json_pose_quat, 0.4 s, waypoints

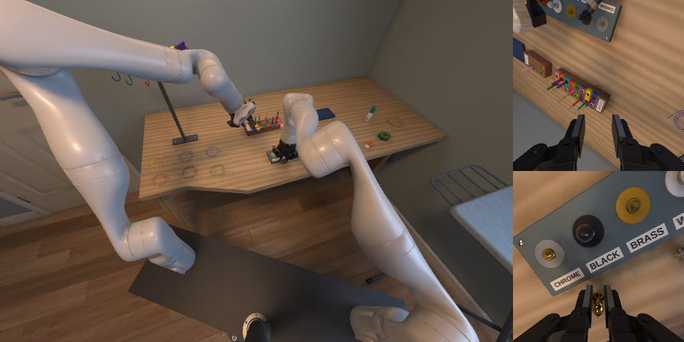R 594 55 42, 1 4 -100, 9 -99 -4, 13. L 602 244 230, 52 -9 -85, -68 55 -48, 31. Camera 14 21 717, 57 17 -81, 29 -96 0
{"right": {"position": [0.594, 0.055, 0.042], "rotation": [0.018, -0.999, -0.047, -0.005], "gripper": 0.013}, "left": {"position": [0.602, 0.244, 0.230], "rotation": [0.218, -0.445, 0.852, -0.169], "gripper": 0.031}}

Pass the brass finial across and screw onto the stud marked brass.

{"right": {"position": [0.598, 0.052, 0.070], "rotation": [0.100, -0.993, 0.057, -0.003], "gripper": 0.000}, "left": {"position": [0.606, 0.221, 0.224], "rotation": [0.192, -0.558, 0.779, -0.210]}}
